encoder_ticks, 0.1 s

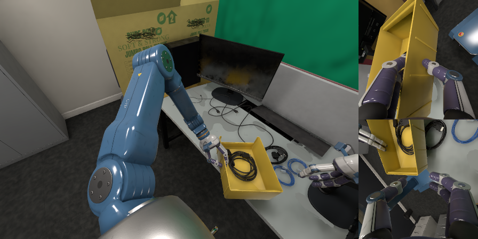R joints 115 -14 49 31 -84 46, 605 -11 258, -35 36 -87, 64 -58 -50, 46, tips 0 -32 145, 12 31 146, -12 31 146. L joints 124 45 106 39 -42 -116, 468 226 141, 14 -80 -59, -66 37 -66, 1, tips 0 16 144, 12 -6 146, -12 2 143. Torso joints 757. Camera 126 67 770, 38 58 -72, 82 -57 -2
3361,1893,2605,2396,1095,2570,46,0,-32,145,12,31,146,-12,31,146,3455,2564,3252,2486,1566,729,1,0,16,144,12,-6,146,-12,2,143,757

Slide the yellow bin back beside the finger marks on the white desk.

3364,1896,2609,2395,1090,2569,46,0,-32,146,12,31,146,-12,31,146,3452,2637,3176,2423,1524,784,0,0,-7,133,12,17,132,-12,17,133,757
